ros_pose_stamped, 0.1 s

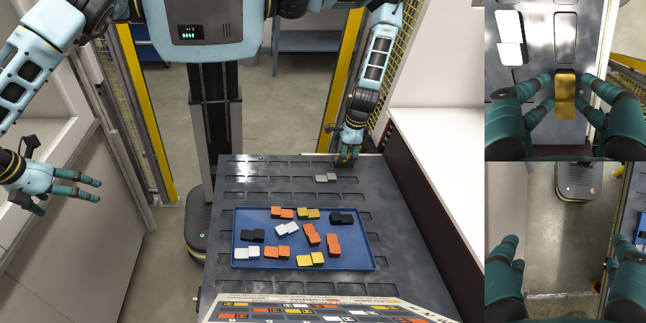R 490 -323 235, -27 21 -94, -2 97 23, 112, tips 19 -66 131, 19 66 131, -19 66 131, -19 -66 131. L 236 426 56, -1 -5 -100, -99 11 0, 36, tips 19 27 131, 19 -26 131, -19 -21 130, -19 20 130. Base. Camera 910 37 721, -71 5 -70, 8 100 -1
right_pose: {position: {x: 0.4903, y: -0.3235, z: 0.2350}, orientation: {x: 0.024, y: -0.984, z: -0.112, w: 0.136}}
right_gripper: {position: 0.1117}
right_thumb: {thumb_x: 0.0186, thumb_y: -0.0659, thumb_z: 0.1311}
right_index: {index_x: 0.0186, index_y: 0.0658, index_z: 0.1312}
right_middle: {middle_x: -0.0186, middle_y: 0.0658, middle_z: 0.1312}
right_ring: {ring_x: -0.0186, ring_y: -0.0658, ring_z: 0.1312}
left_pose: {position: {x: 0.2358, y: 0.4263, z: 0.0557}, orientation: {x: 0.667, y: -0.745, z: 0.016, w: 0.020}}
left_gripper: {position: 0.0365}
left_thumb: {thumb_x: 0.0185, thumb_y: 0.0270, thumb_z: 0.1310}
left_index: {index_x: 0.0186, index_y: -0.0257, index_z: 0.1312}
left_middle: {middle_x: -0.0186, middle_y: -0.0206, middle_z: 0.1305}
left_ring: {ring_x: -0.0186, ring_y: 0.0200, ring_z: 0.1304}
base: {forward: 0.0000, left: 0.0000, turn_left: 0.000}

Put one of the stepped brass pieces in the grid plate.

right_pose: {position: {x: 0.4901, y: -0.3237, z: 0.2350}, orientation: {x: 0.024, y: -0.984, z: -0.112, w: 0.136}}
right_thumb: {thumb_x: 0.0186, thumb_y: -0.0658, thumb_z: 0.1312}
right_index: {index_x: 0.0186, index_y: 0.0657, index_z: 0.1312}
right_middle: {middle_x: -0.0186, middle_y: 0.0657, middle_z: 0.1312}
right_ring: {ring_x: -0.0186, ring_y: -0.0657, ring_z: 0.1312}
left_pose: {position: {x: 0.2361, y: 0.4264, z: 0.0510}, orientation: {x: 0.667, y: -0.745, z: 0.016, w: 0.020}}
left_gripper: {position: 0.0366}
left_thumb: {thumb_x: 0.0185, thumb_y: 0.0268, thumb_z: 0.1311}
left_index: {index_x: 0.0186, index_y: -0.0261, index_z: 0.1315}
left_middle: {middle_x: -0.0186, middle_y: -0.0067, middle_z: 0.1255}
left_ring: {ring_x: -0.0186, ring_y: 0.0061, ring_z: 0.1254}
base: {forward: 0.0000, left: -0.0001, turn_left: 0.000}
